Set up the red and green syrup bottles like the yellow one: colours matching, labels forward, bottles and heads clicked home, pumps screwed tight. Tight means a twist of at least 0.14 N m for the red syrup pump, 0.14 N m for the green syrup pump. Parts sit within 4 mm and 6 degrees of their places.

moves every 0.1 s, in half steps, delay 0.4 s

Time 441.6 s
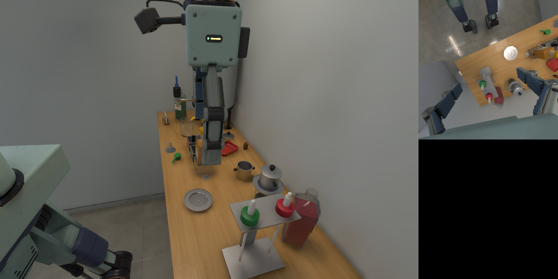C531 R500541322500600500487500599138e417443314

hold
B500501500
B501505500
B502511500
B502517500
B502522500
B503526500
B504529500
B504531500
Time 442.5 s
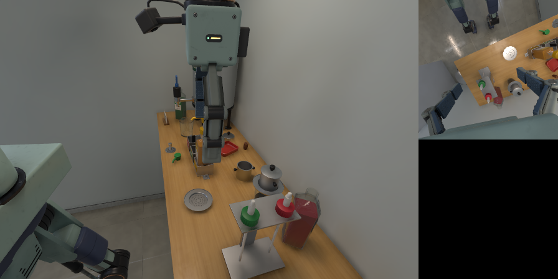C531 R500541325500600500487500599138e417443318

B505534500
B505536500
B505537500
B504536500
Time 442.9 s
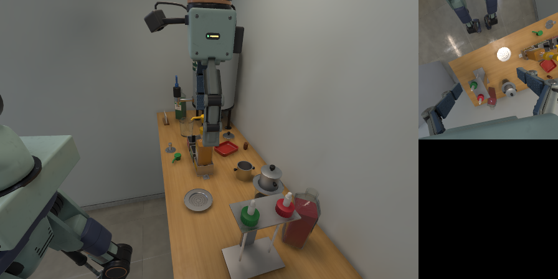C531 R500541335500600500487500599138e417443327

B504534500
B504532500
B504530500
B504527500
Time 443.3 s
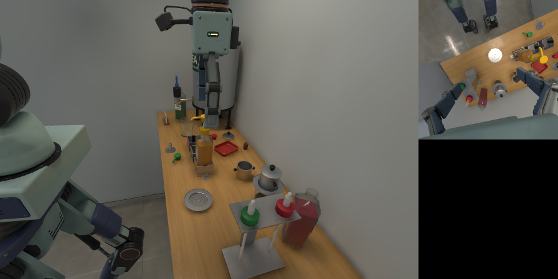C531 R500541353500600500487500599138e417443347

B503523500
B502518500
B502513500
B501507500
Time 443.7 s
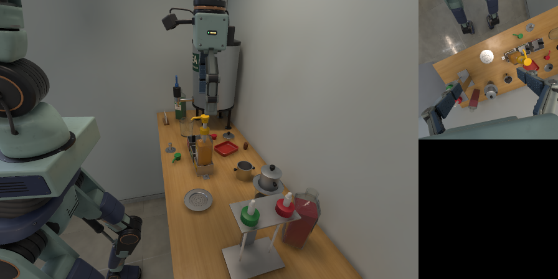C531 R500541366500600500487500599138e417443357

hold
hold
hold
hold
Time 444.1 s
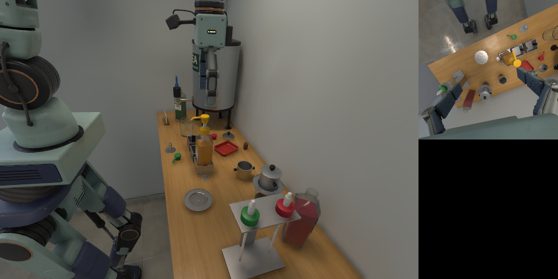C531 R500541375500600500487500599138e417443366

hold
hold
R510504493500488500496
R525508485500474500486
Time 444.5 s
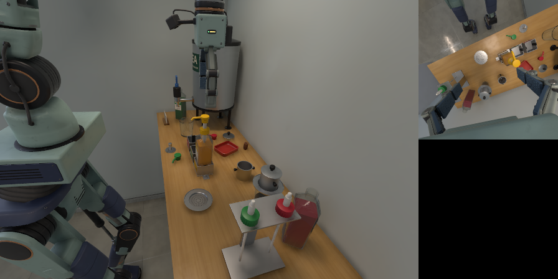C531 R500541374500600500487500599138e417443366

R545516470500456500500
R561520458500436500482
R569524451500426500500
R571524451498422499482
R574524450498420499500
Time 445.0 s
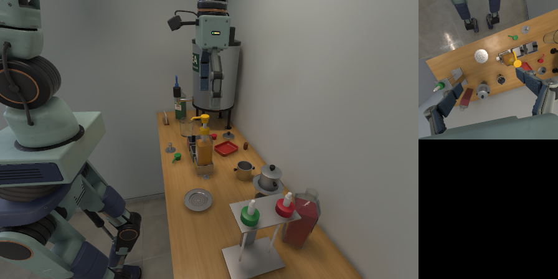C531 R504542372499600500474500597125e422444367

R574526450498420499483
R575526449501420498500
R572524450501422498483
R571524451499422497500
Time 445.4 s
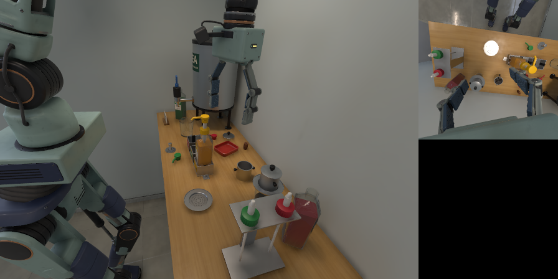C531 R517547363499600500432499573107e434448366

R573524452499422497482
R574524450499420497500
R573526452500422500482
R573526452500420500500
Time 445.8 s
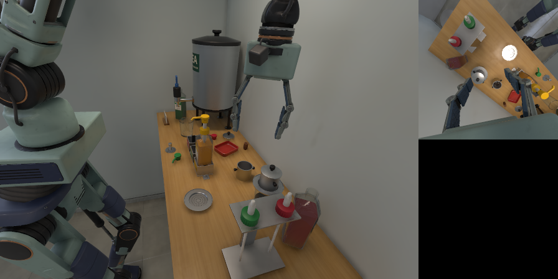C531 R535553351499600500401499515079e453460359

R573526452501422498487
R562528456499432497500
R552532464499444497500
R533530480499466497500
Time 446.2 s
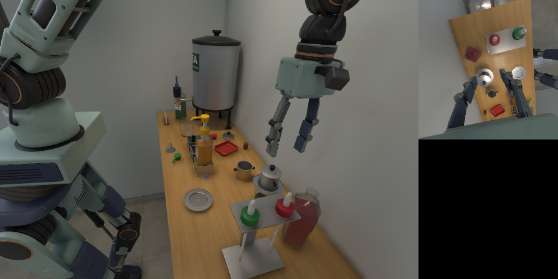C531 R549558342499600500407499463061e464470352

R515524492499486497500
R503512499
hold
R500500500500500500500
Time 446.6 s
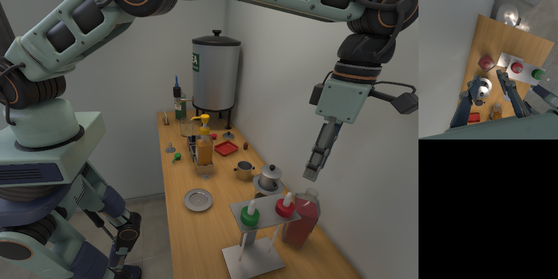C531 R563565332499600500439499421048e477491344

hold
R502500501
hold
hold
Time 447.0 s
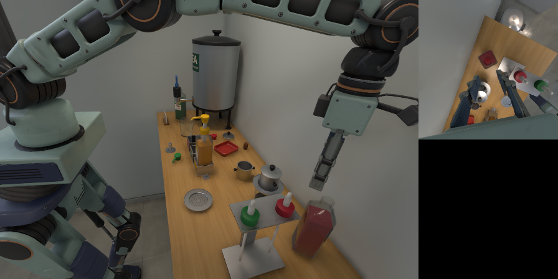C531 R564567332500600499442500419048e477491344

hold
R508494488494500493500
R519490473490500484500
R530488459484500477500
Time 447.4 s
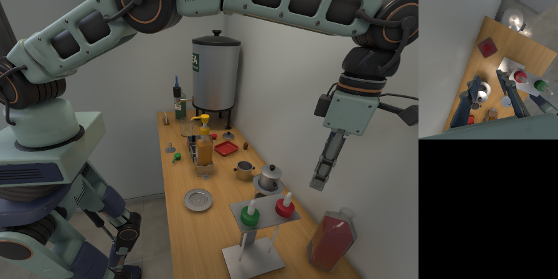C531 R564567332500600500442500419048e477492344

R539492450480500473500
R530502463485500480500
R516512481494500489500
R506514492
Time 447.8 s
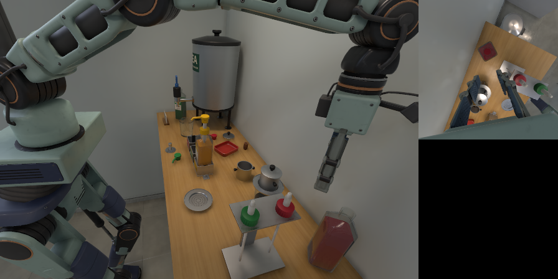C531 R567566328507600494442500419048e475487344

R502506496498500499500
hold
R501500503
hold
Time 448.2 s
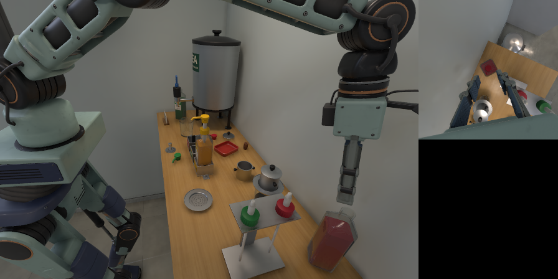C531 R572567322519597486442500419048e473484345

hold
hold
R504512495500500500497
R509528491500500500494
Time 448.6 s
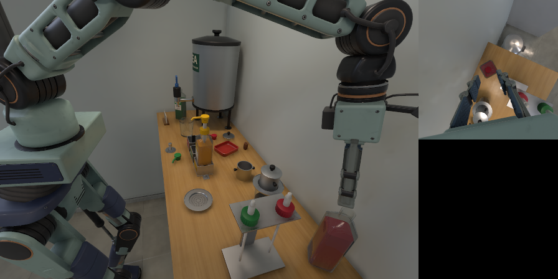C531 R573568321520597485442500419048e473484345

R514546489
R516550490
R510542492
R506528496
R503514499
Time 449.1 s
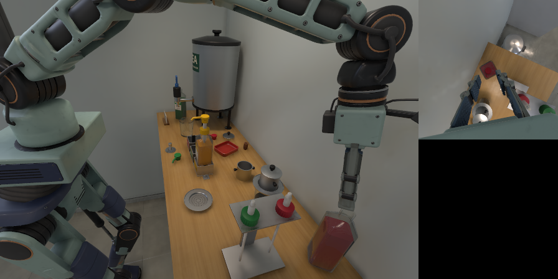C531 R574572320520597485442499419042e475488344

hold
hold
R500498500500500500471
hold
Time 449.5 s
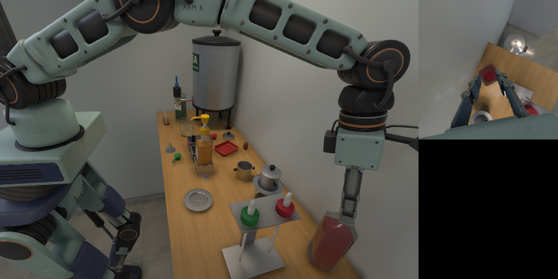C531 R576580319519597486442500419042e478493343

hold
hold
hold
hold
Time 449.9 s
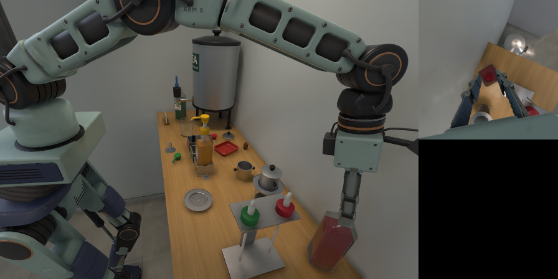C531 R576580319520597485442500419040e478493343

hold
hold
R500484500
R499466502500502500500
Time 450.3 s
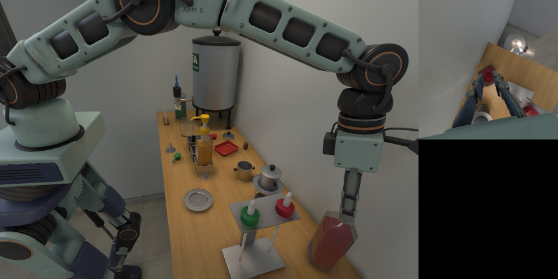C531 R576580319520597486442500419026e477493343

R497430507501508498500
R491402520501514498500
R485396537499524497500
R479404550498534499500
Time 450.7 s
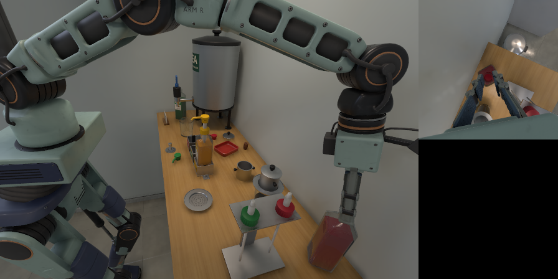C531 R576580319519597486442499419026e477492343

R476408557500538500500
R474410556501540498500
R472412560501542498500
R467418566500542500500
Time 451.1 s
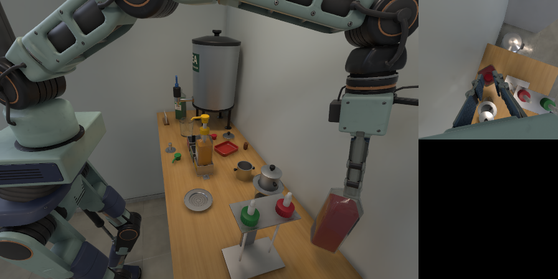C531 R573560324518597483431500428026e474484349

R465430576500542500500
R460444583500544500500
R454458589500544500500
R452474590500544500500
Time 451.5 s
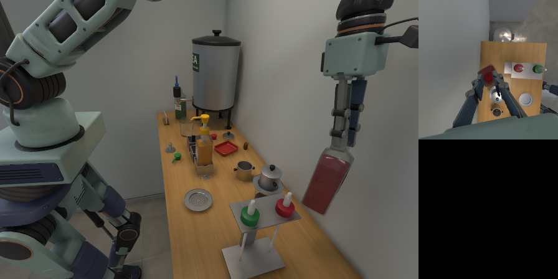C531 R568541337511597479412500452026e471479358

R449488595500542500500e475478554
R450496594500540500500e474480552
R447506595500540500500e474482547
R449512591500538500500e476486542
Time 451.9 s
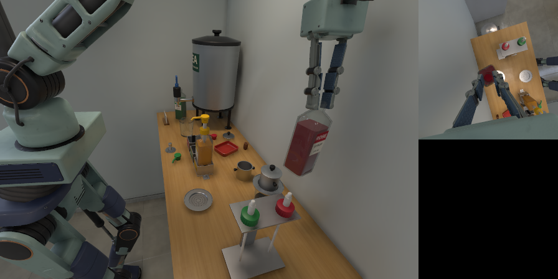C531 R560531353505597476402500479026e469476366

R448518593502536501500e477488540
R446520592502538501500e478490538
R444522588502538501500e477492536
R443522586502540501500
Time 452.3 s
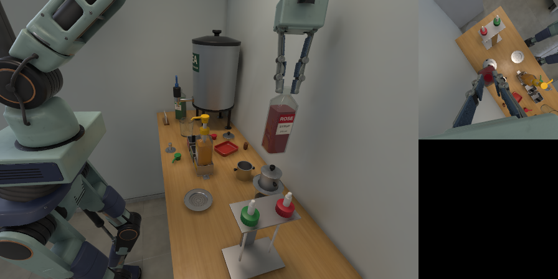C531 R549531373498597475401500510026e463471377

R438526586500542500500
R440526582500542500500
R436528581502544501500
R434528575502546501500
